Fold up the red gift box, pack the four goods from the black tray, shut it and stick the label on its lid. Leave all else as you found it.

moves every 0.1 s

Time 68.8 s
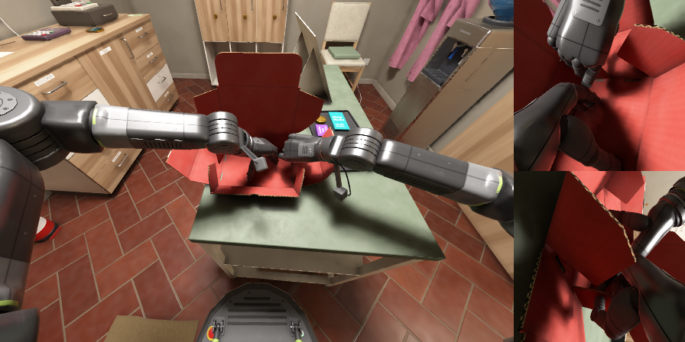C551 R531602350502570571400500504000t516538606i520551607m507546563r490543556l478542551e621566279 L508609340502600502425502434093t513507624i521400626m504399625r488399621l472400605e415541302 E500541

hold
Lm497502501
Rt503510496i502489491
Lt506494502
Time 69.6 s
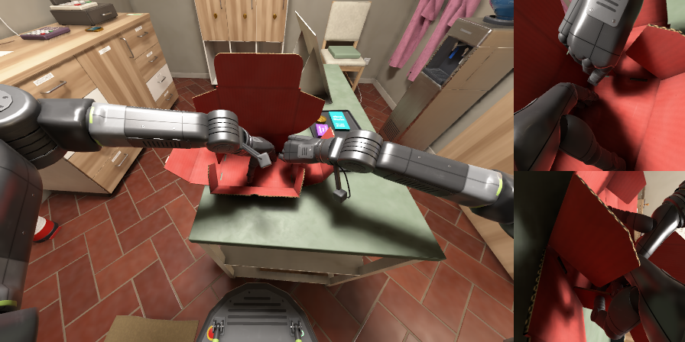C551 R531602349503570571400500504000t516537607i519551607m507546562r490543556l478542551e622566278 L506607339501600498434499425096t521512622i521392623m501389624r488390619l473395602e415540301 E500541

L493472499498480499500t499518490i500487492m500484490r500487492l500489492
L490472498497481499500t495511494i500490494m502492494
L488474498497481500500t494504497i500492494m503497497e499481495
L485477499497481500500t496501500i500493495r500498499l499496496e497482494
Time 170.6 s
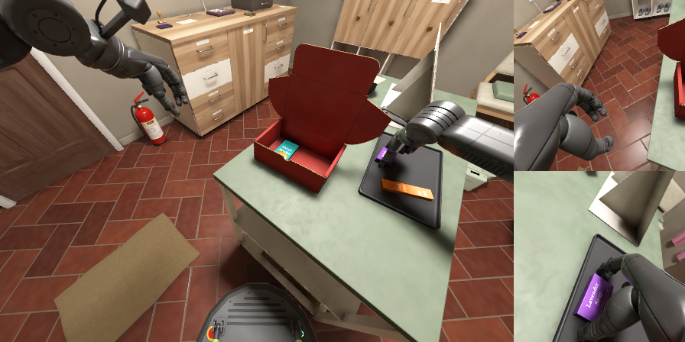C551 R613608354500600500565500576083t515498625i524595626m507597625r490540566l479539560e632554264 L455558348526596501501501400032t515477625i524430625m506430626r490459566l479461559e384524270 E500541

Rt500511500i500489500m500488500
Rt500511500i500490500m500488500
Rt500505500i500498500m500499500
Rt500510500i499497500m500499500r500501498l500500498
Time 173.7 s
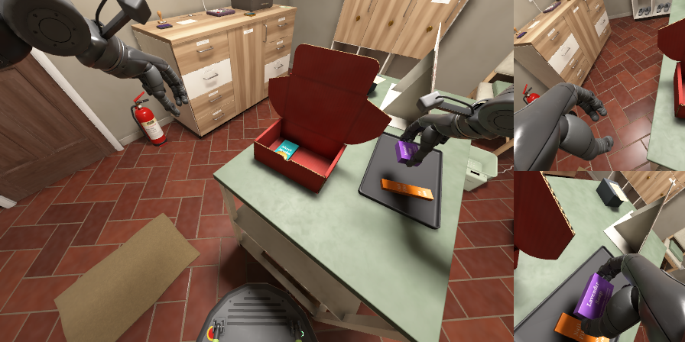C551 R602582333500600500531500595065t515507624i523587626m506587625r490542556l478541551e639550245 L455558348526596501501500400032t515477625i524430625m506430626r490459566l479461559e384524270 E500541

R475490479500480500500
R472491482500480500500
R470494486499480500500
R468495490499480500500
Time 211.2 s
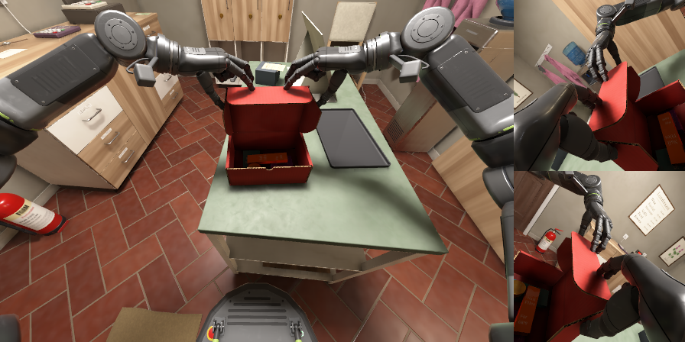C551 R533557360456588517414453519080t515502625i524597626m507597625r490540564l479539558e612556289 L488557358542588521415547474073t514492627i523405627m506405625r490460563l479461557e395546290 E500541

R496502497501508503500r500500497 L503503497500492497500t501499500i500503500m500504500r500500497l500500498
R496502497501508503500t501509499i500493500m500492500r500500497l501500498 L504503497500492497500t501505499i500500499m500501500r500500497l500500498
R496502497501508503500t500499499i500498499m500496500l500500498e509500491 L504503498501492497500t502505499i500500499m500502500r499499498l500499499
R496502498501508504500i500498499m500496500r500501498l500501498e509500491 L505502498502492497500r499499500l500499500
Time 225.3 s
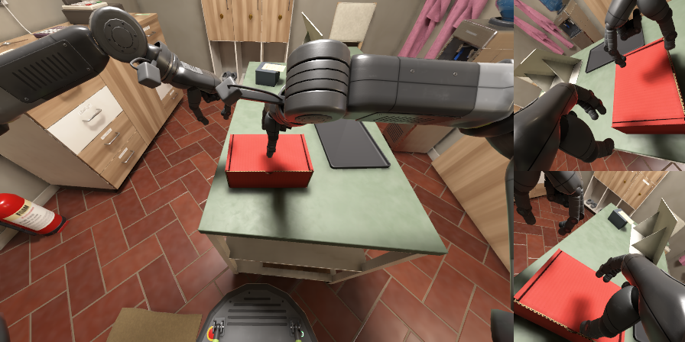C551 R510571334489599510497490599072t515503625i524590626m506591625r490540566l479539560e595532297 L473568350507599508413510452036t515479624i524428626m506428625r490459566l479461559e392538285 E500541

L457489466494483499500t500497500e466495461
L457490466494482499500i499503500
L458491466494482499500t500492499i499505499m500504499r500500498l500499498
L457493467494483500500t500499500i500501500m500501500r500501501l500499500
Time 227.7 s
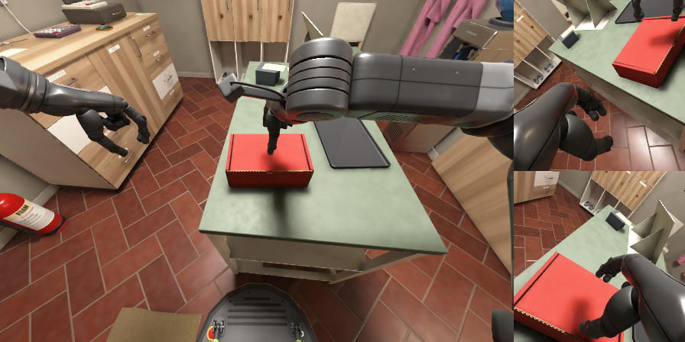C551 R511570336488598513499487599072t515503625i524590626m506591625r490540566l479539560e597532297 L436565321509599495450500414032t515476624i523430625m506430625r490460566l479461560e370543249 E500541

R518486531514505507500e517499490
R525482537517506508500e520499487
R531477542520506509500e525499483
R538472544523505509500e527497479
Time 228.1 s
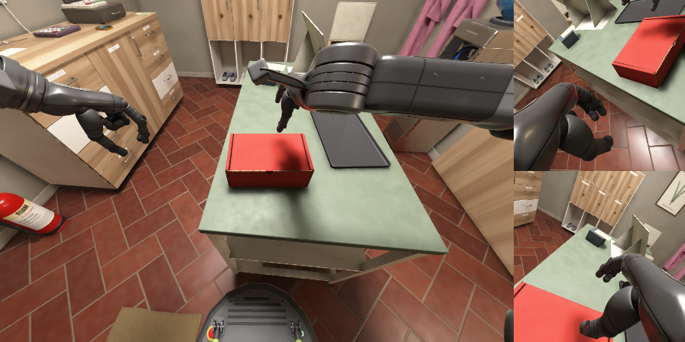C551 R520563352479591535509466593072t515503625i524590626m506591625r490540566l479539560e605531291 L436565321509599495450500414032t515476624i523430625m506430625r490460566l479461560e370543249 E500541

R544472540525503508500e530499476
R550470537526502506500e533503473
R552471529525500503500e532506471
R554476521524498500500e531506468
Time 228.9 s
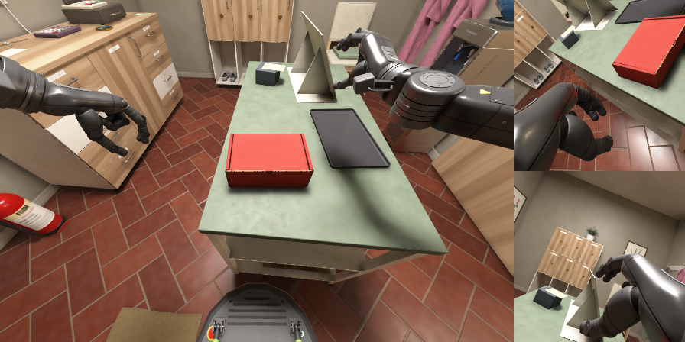C551 R558546373473556578505419559072t515503625i524590626m506591625r490540566l479539560e628535267 L436564321509599495450500414032t515476624i523430625m506430625r490460566l479461560e369543249 E500541

R538514491507494491500e518512470
R533518489504494491500e516512471
R528520489501495491500e512511476
R524520489499496492500e509510480
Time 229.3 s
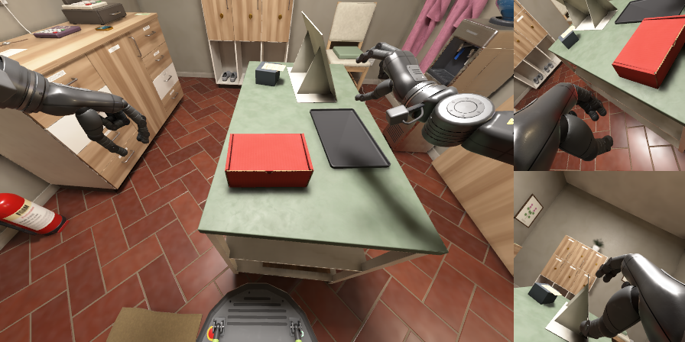C551 R572553369473554580490416554072t515503625i524590626m506591625r490540566l479539560e635539256 L436564321509599495450500414032t515476624i523430625m506430625r490460566l479461560e369543249 E500541

R518518490499497494500e507509484
R513513493499497495500e504505489
R506506496e503502493
R502501498
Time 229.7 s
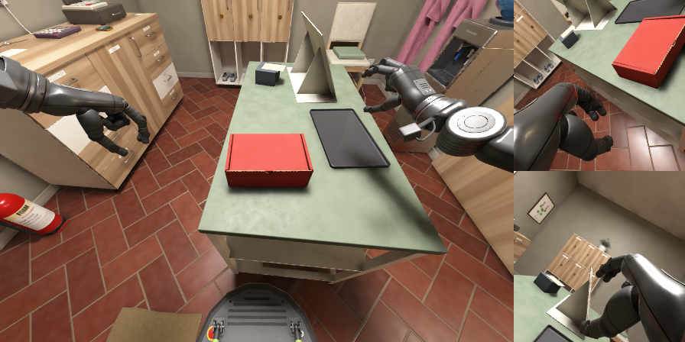C551 R578559367474557578482418554072t515503625i524590626m506591625r490540566l479539560e637542251 L436565321509599495450500414032t515476624i523430625m506430625r490460566l479461560e369543249 E500541

hold
R500499499
L500499499
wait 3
R499499499
hold
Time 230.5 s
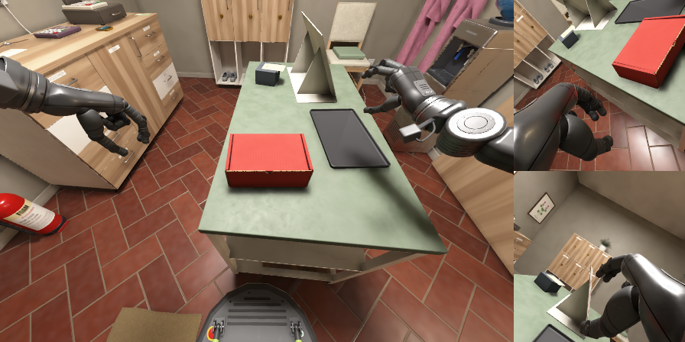C551 R578559367474557578482418554072t515503625i524590626m506591625r490540566l479539560e637542251 L436565321509599495450500414032t515476624i523430625m506430625r490460566l479461560e369543249 E500541

hold
hold
B500502500
B501510497
B502524492
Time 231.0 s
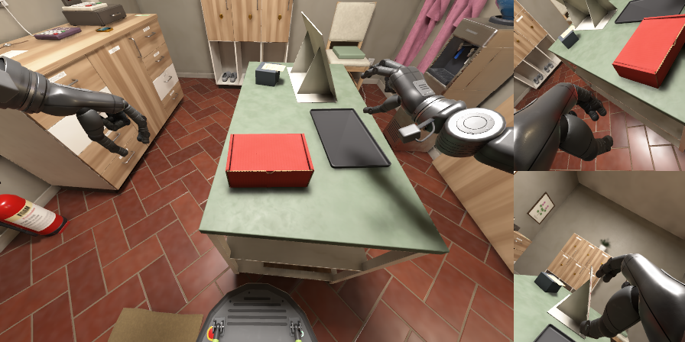C551 R577560367473557578482418554072t515503625i524590626m506591625r490540566l479539560e636542251 L436564321508600495450500414032t515476624i523430625m506430625r490460566l479461560e369543249 E500541

B504539487
B505551484
B506557482
B507559481
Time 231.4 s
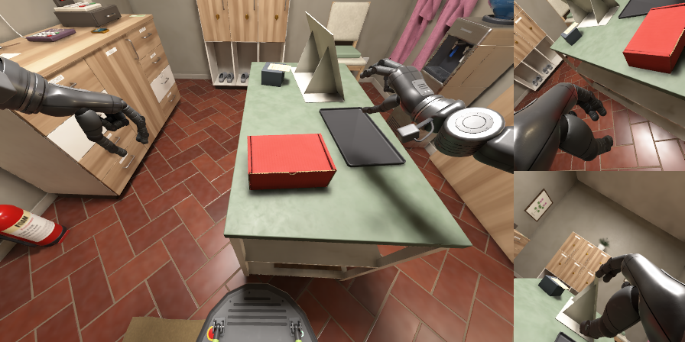C551 R577559367474557578481418554072t515503625i524590626m506591625r490540566l479539560e640542252 L436565321509599495450500414032t515476624i523430625m506430625r490460566l479461560e372543247 E500541

B506557482
B505548484
B504538488
B503523493
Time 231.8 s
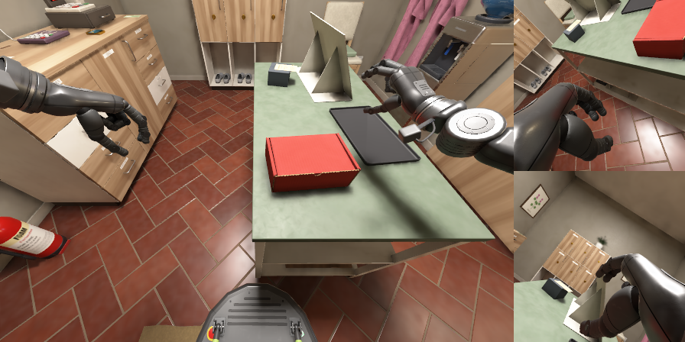C551 R578559366474557578481418554072t515503625i524590626m506591625r490540566l479539560e640542251 L437565321509599495450500414032t515476624i523430625m506430625r490460566l479461560e372543249 E500541

B501511497
B502510496
B505521493
B509537488
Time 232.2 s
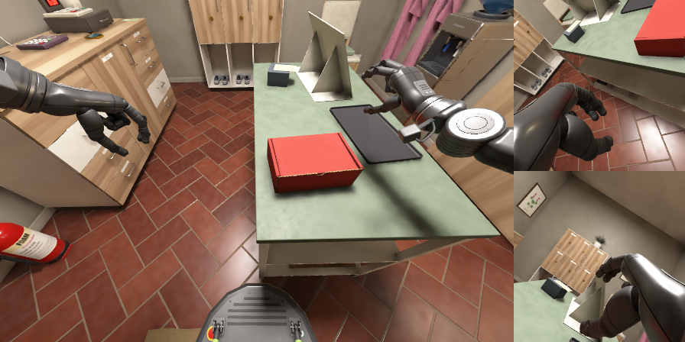C551 R577560367473557578483418554072t515503625i524590626m506591625r490540566l479539560e636542251 L436564321508600495450500414032t515476624i523430625m506430625r490460566l479461560e368543249 E500541

B511549485
B513557482
R497498500 B514559482
B514558482
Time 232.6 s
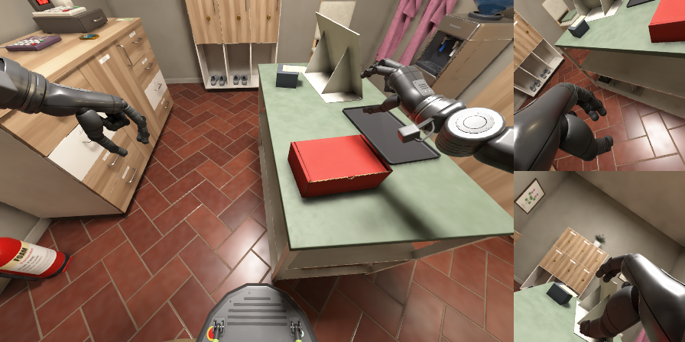C551 R578559367474557578482418554072t515503625i524590626m506591625r490540566l479539560e640542251 L436565321509599495450500414032t515476624i523430625m506430625r490460566l479461560e373543247 E500541

B512552483
B510542486
B507530490
B504516495
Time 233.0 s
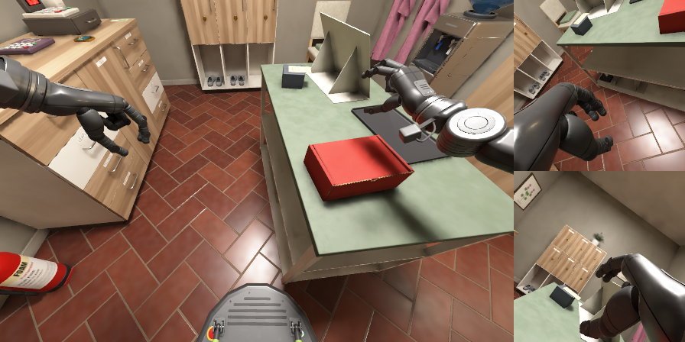C551 R578559366474557578481418554072t515503625i524590626m506591625r490540566l479539560e639542250 L437565321509599495450500414032t515476624i523430625m506430625r490460566l479461560e372543248 E500541

B504508497
B511510496
B521520491
B531531487
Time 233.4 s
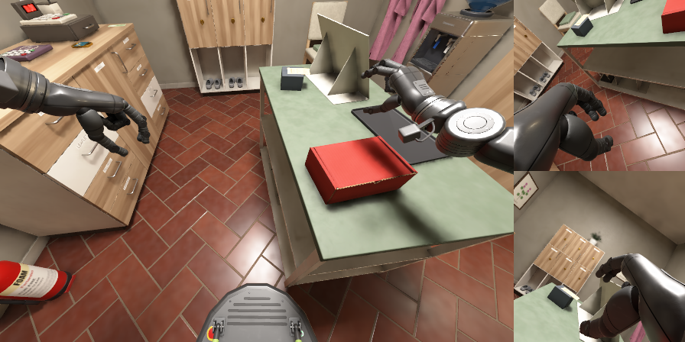C551 R577559367473557578482418554072t515503625i524590626m506591625r490540566l479539560e636542252 L436564322508600496450500414032t515476624i523430625m506430625r490460566l479461560e369543248 E500541

R493500504499500499500 B539539483
B544542482
B544542481
B540539482
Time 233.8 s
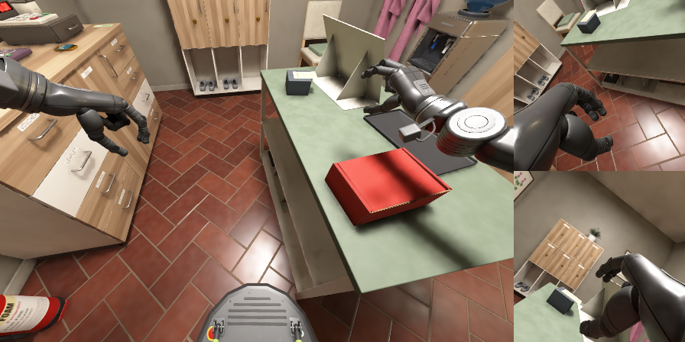C551 R578559366474558577481418555072t515503625i524590626m506591625r490540566l479539560e639542249 L436565321509599495450500414032t515476624i523430625m506430625r490460566l479461560e372543245 E500541

R503499498 B535533485
B527526489
B516516493
B507507496
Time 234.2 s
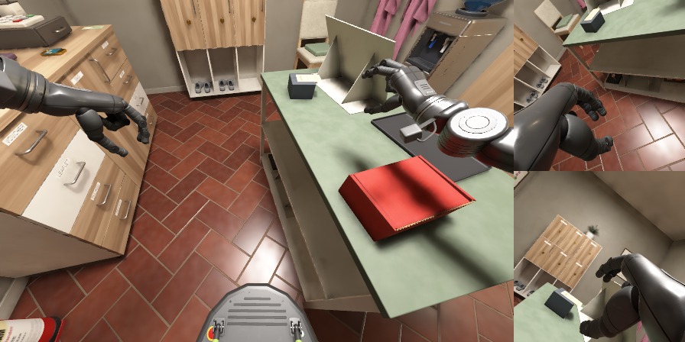C551 R578559366474558577481418555072t515503625i524590626m506591625r490540566l479539560e639542249 L437565320509599495450500414032t515476624i523430625m506430625r490460566l479461560e371543247 E500541

B509506496
B520513493
B533521488
B543528484
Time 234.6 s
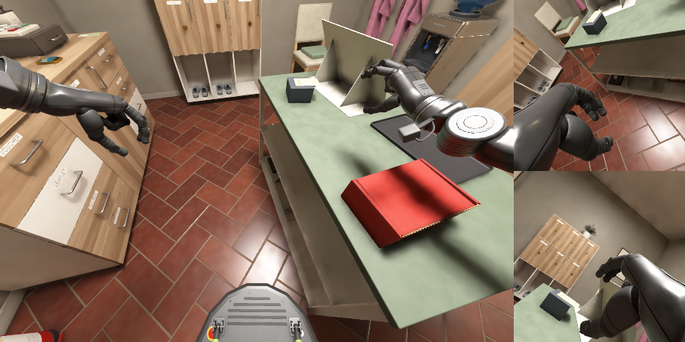C551 R577559367474557578482418554072t515503625i524590626m506591625r490540566l479539560e637542251 L436564322508600496450500414032t515476624i523430625m506430625r490460566l479461560e369543247 E500541

B548532482
B550533482
B548532482
B541528484
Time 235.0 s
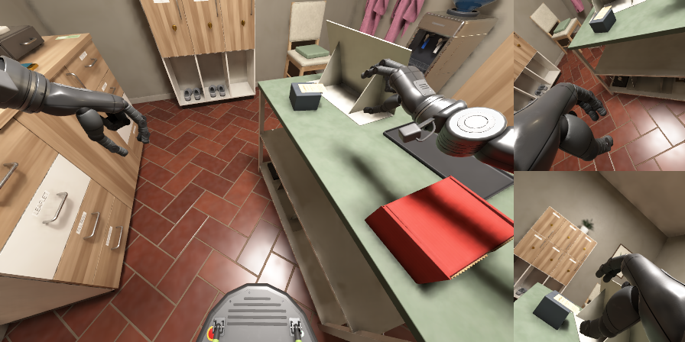C551 R578559366474558577482418555072t515503625i524590626m506591625r490540566l479539560e639542249 L436565321509599495450500414032t515476624i523430625m506430625r490460566l479461560e371543245 E500541

B532522488
B521514492
B510506496
B509505496
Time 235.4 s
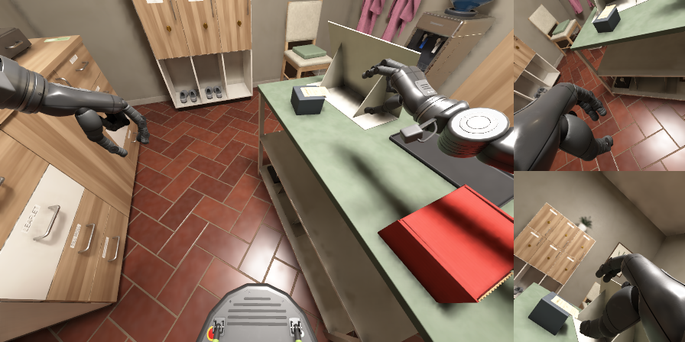C551 R578559366474558577482418555072t515503625i524590626m506591625r490540566l479539560e638542249 L437565320509599495450500414032t515476624i523430625m506430625r490460566l479461560e370543247 E500541

R502498497 B519509493
B533516488
B545522484
B552526482
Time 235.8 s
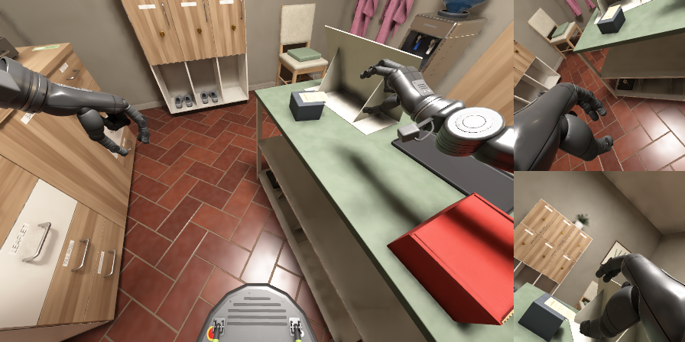C551 R577559367474558578482418555072t515503625i524590626m506591625r490540566l479539560e637542250 L436565322509599495450500414032t515476624i523430625m506430625r490460566l479461560e370543246 E500541

B554526481
B552525481
B544522484
B534517488
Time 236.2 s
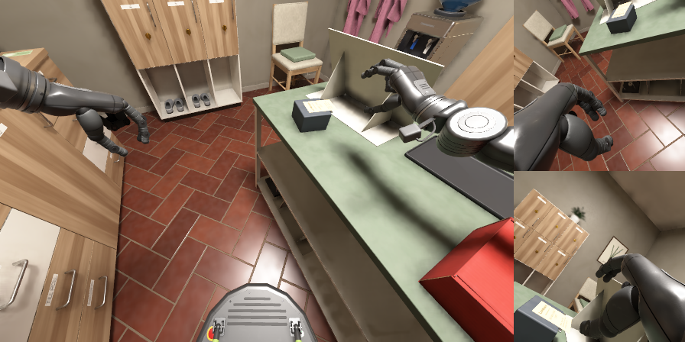C551 R578559366474558577482418555072t515503625i524590626m506591625r490540566l479539560e638542248 L436565321509599495450500414032t515476624i523430625m506430625r490460566l479461560e370543245 E500541

B521510492
B510504496
B510503496
B521505493
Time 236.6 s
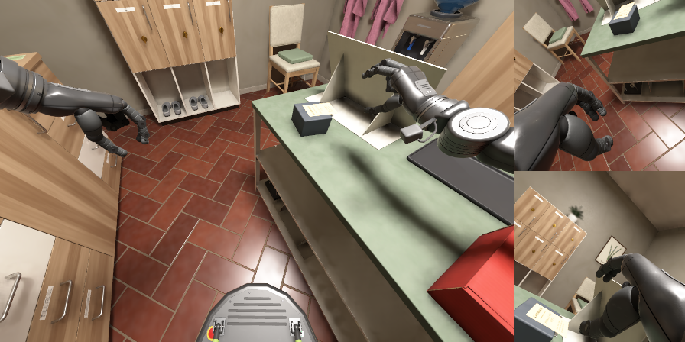C551 R578558366474557578482418554072t515503625i524590626m506591625r490540566l479539560e637542251 L436564321509600496450501414032t515476624i523430625m506430625r490460566l479461560e369543249 E500541

B536509488
B548511484
B556513482
B558513481
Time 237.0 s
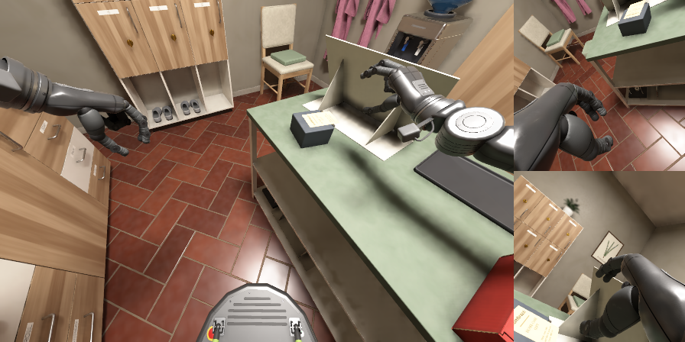C551 R578560367474558577482418555072t515503625i524590626m506591625r490540566l479539560e637542249 L436565321509599495450500414032t515476624i523430625m506430625r490460566l479461560e370543245 E500541

B555513482
B548511484
B537509487
B523506492
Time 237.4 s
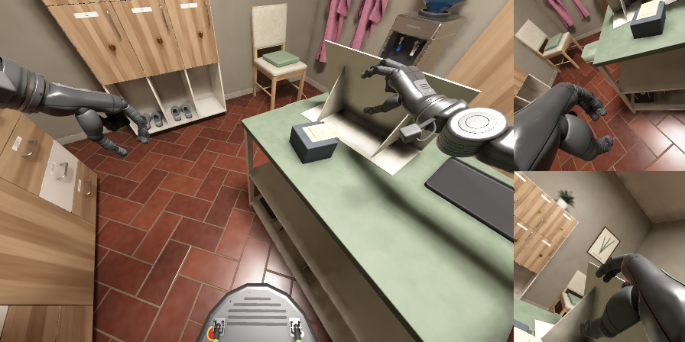C551 R578560366474558577482418555072t515503625i524590626m506591625r490540566l479539560e637542248 L436565320509599495450500414032t515476624i523430625m506430625r490460566l479461560e370543245 E500541

hold
hold
hold
hold
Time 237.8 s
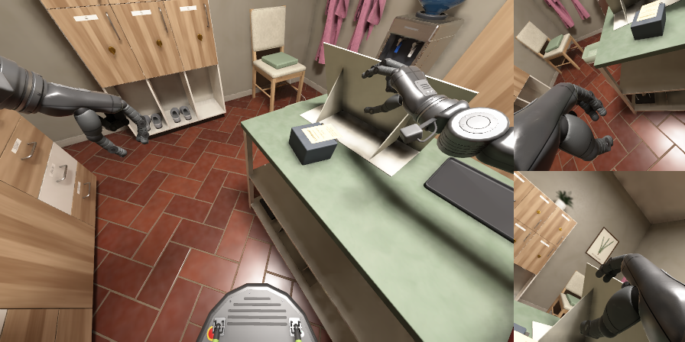C551 R578559366474557578482418554072t515503625i524590626m506591625r490540566l479539560e637542251 L436564321509600496450501414032t515476624i523430625m506430625r490460566l479461560e369543249 E500541

hold
hold
hold
hold
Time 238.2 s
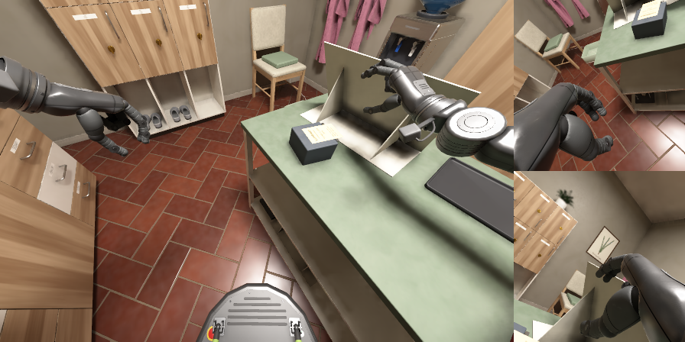C551 R578559367474558578482418555072t515503625i524590626m506591625r490540566l479539560e637542251 L436565321509599495450500414032t515476624i523430625m506430625r490460566l479461560e369543249 E500541

hold
hold
hold
E497499
